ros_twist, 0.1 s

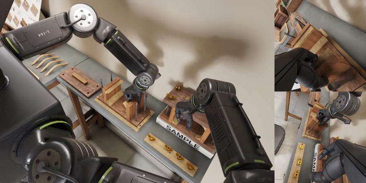R 427 -283 242, -12 -24 -96, 39 88 -27, 21, tips 13 16 104, 13 63 105, 5 37 63, -8 34 56, -17 33 50. L 465 -25 104, -9 -25 -96, 11 -96 24, 16, tips 12 -23 104, 20 -52 104, 5 -52 105, -8 -36 47, -18 -35 43. Base. Camera 66 -385 761, 51 44 -74, 68 -73 3

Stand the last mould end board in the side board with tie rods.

right_twist: {linear: {x: 0.000, y: 0.000, z: 0.000}, angular: {x: 0.00, y: 0.00, z: 0.00}}
right_gripper: {position: 0.021}
right_thumb: {thumb_x: 0.000, thumb_y: 0.000, thumb_z: 0.000}
right_index: {index_x: 0.000, index_y: 0.000, index_z: 0.000}
right_middle: {middle_x: 0.000, middle_y: 0.000, middle_z: 0.000}
right_ring: {ring_x: 0.000, ring_y: 0.000, ring_z: 0.000}
right_little: {little_x: 0.000, little_y: 0.000, little_z: 0.000}
left_twist: {linear: {x: 0.003, y: -0.001, z: 0.004}, angular: {x: 0.00, y: 0.00, z: 0.00}}
left_gripper: {position: 0.001}
left_thumb: {thumb_x: -0.006, thumb_y: 0.080, thumb_z: 0.035}
left_index: {index_x: 0.004, index_y: -0.040, index_z: 0.018}
left_middle: {middle_x: 0.002, middle_y: -0.044, middle_z: 0.021}
left_ring: {ring_x: 0.000, ring_y: 0.000, ring_z: 0.000}
left_little: {little_x: 0.000, little_y: 0.000, little_z: 0.000}
cmd_vel: {linear: {x: 0.000, y: 0.000}, angular: {z: 0.00}}
